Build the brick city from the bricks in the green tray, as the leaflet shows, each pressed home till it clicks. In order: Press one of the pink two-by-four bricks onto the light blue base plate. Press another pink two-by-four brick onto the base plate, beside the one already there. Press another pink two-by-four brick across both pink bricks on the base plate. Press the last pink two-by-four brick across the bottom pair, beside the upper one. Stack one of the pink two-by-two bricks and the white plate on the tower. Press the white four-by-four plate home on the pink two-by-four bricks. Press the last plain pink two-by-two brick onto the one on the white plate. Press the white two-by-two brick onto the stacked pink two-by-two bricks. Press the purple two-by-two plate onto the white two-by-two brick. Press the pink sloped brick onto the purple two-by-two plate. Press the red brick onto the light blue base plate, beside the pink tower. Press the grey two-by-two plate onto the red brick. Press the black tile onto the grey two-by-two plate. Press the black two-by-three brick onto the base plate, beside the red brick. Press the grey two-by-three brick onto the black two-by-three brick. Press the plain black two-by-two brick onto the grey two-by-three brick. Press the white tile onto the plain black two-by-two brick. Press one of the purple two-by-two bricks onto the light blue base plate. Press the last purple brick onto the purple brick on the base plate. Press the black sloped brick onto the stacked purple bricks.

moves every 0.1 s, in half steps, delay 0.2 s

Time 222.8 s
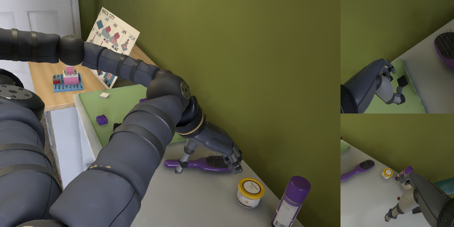C534 R529613365500600500596500526096t515488623i521606624m504606625r487607622l472604602e476570283 L531655456500600500411500454026t516481606i516425607m506457574r490460566l479461559e432596469

L499524496500502500500
L497530497
L498526501
L500522500
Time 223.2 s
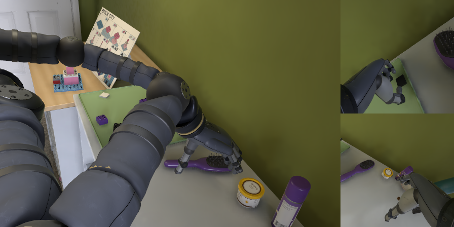C534 R529613365500600500596500526096t515488623i521606624m504606625r487607622l472604602e476570283 L531659456500600500411500455026t516481606i516425607m506457574r490460566l479461559e432598469

L500514500
L500510500
L500506500
hold
